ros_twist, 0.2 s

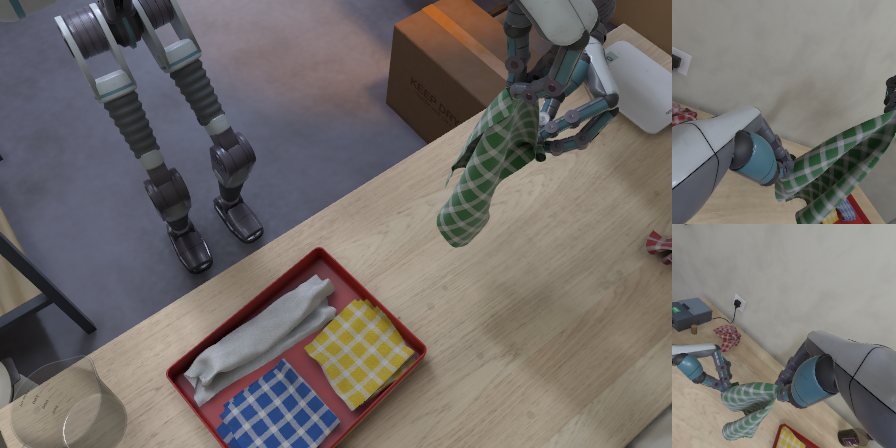R 794 233 1283, -1 0 -100, 98 21 -1, 0, tips 20 51 154, 30 65 156, 7 62 154. L 798 342 1099, 7 -91 -41, -100 -8 0, 0, tips 17 -51 153, 30 -57 153, 7 -65 155. Base. Camera 1067 -233 1790, -41 29 -87, 58 81 0

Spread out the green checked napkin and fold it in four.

right_twist: {linear: {x: 0.000, y: 0.000, z: 0.000}, angular: {x: 0.00, y: 0.00, z: 0.00}}
right_gripper: {position: 0.000}
right_thumb: {thumb_x: 0.000, thumb_y: 0.000, thumb_z: 0.000}
right_index: {index_x: 0.000, index_y: 0.000, index_z: 0.000}
right_middle: {middle_x: 0.000, middle_y: 0.000, middle_z: 0.000}
left_twist: {linear: {x: 0.000, y: 0.000, z: 0.000}, angular: {x: 0.00, y: 0.00, z: 0.00}}
left_gripper: {position: 0.005}
left_thumb: {thumb_x: -0.014, thumb_y: 0.179, thumb_z: 0.052}
left_index: {index_x: 0.007, index_y: -0.137, index_z: 0.033}
left_middle: {middle_x: -0.006, middle_y: -0.100, middle_z: 0.020}
cmd_vel: {linear: {x: 0.000, y: 0.000}, angular: {z: 0.00}}
